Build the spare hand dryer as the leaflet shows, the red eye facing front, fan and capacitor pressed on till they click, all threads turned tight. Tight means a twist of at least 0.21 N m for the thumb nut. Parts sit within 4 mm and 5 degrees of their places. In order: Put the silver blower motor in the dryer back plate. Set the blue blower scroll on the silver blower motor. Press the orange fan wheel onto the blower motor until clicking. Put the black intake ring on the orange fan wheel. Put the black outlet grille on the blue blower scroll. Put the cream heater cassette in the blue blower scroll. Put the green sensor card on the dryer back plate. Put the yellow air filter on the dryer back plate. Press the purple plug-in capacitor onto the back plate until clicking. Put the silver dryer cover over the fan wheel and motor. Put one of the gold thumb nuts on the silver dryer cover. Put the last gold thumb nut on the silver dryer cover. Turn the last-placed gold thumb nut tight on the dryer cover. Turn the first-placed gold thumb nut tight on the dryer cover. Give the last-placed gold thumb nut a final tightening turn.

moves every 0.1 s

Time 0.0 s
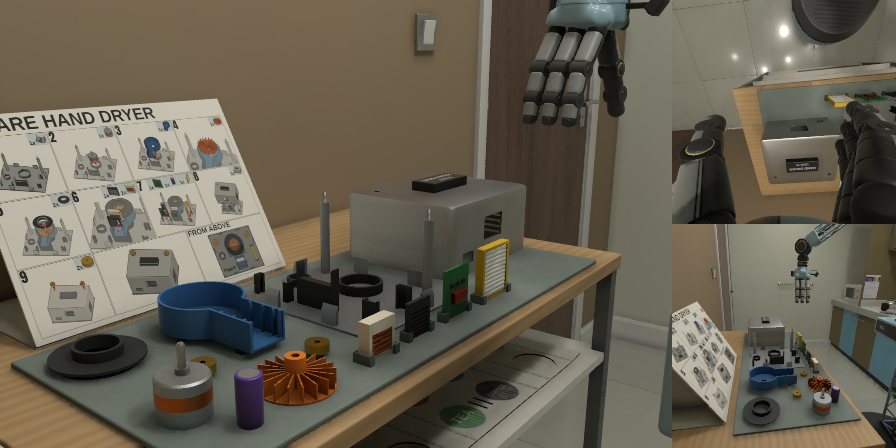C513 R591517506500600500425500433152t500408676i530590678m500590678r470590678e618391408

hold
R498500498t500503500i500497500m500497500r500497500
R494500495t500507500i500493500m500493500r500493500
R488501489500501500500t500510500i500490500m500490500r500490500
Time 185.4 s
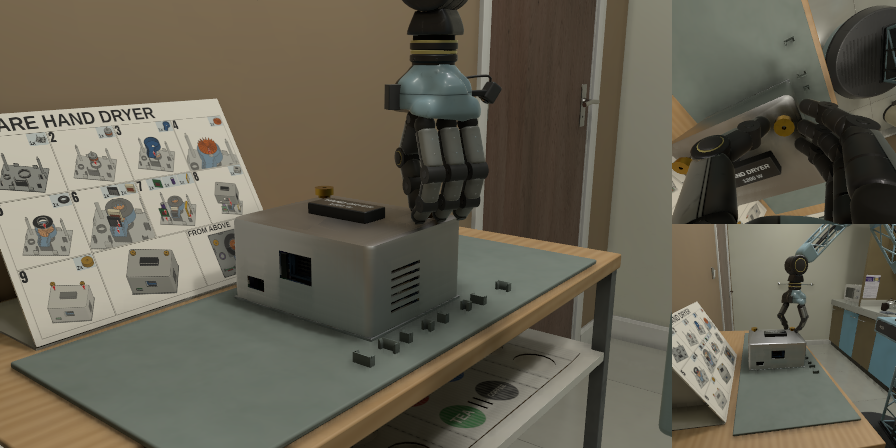C513 R531544475500600501538501408037t500469676i530528678m500529678r470528678e609402429

hold
Rt500503500i500498500m500498501r500499501
R500503499499503500500t500505500i500495500m500496500r500496500
R500503499499506500500
R499503500500512500500t500505500i500495500m500495500r500495500
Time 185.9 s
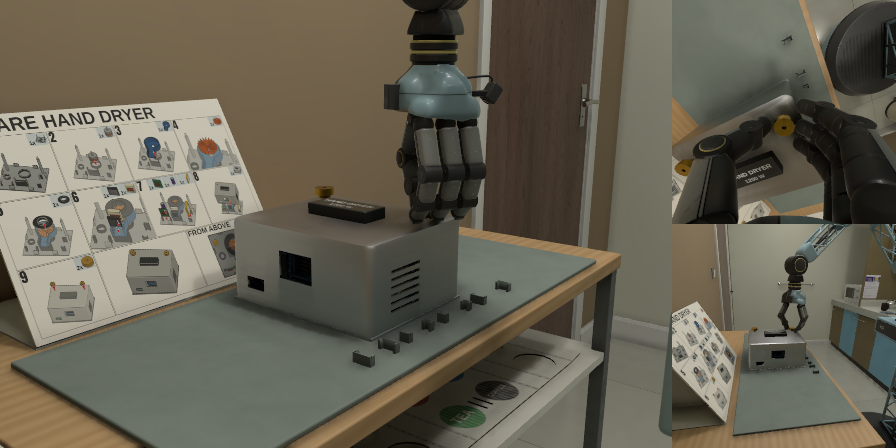C513 R531544475499600500533500406030t500472676i530524678m500525678r470525678e609402429

R500503499500527500500t500505500i500496500m500495500r500495500
R501503499499542500500t500505500
R500503500499550500500t500506498i500497499m500498499r500498499
R500503500499552500500t500512495i500495498m500495498r500496498
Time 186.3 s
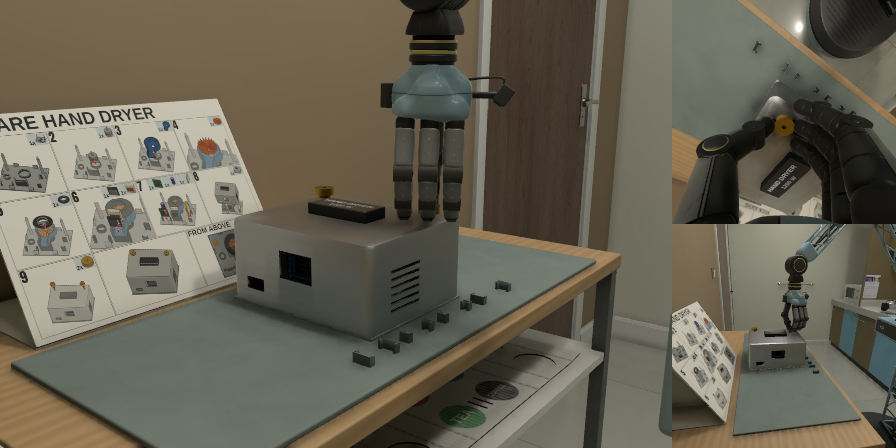C513 R531545475500600500484500401025t500475676i530521678m500523678r470520678e603399424

R501502499499551500500t500517493i500492497m500491497r500493497
R501502499499550500500
R500501499500550500500t500516494i500495498m500489497r500495498
R499501498500550500500i500497499m500488497
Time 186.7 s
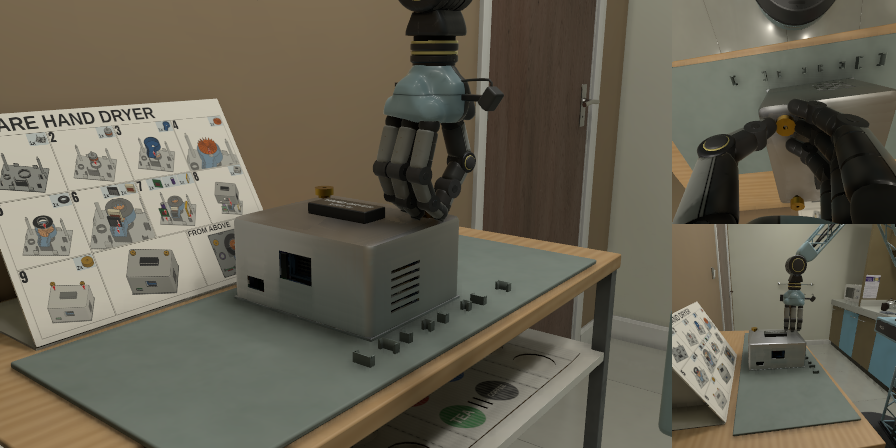C513 R532545475500600500417500445022t500478674i530513675m500524677r470513675e596397419

R499501498500549500500r500498500
R499501499500549500500
R498501499500549500500
R498501499500550500500
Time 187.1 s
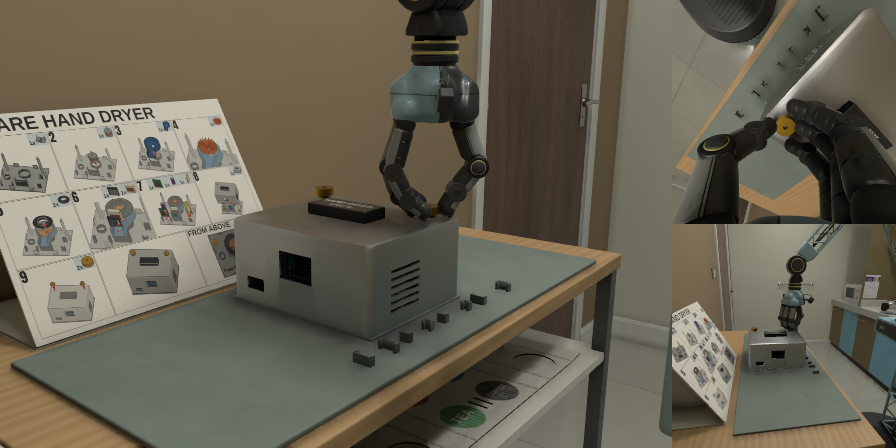C513 R532545475500600500401500512022t500478674i530511674m500524677r470512675e590395415

R498501499500550500500
R498501499500549500500
R498501500500549500500
R498501500500550500500t500514495e489500493
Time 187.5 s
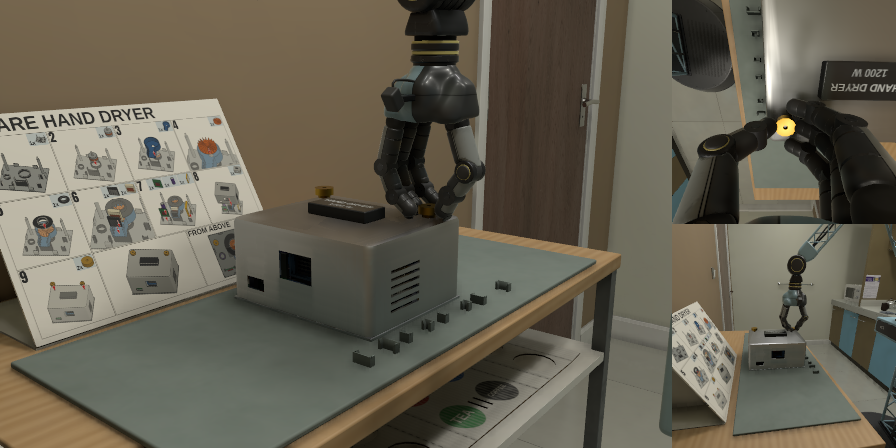C513 R532545474500600500433500574022t500479674i530511674m500524677r470512675e585394410

R498501501500550500500
R498501501500549500500
R498501501500549500500t500513496i500500501
R499501501500550501500r500501501
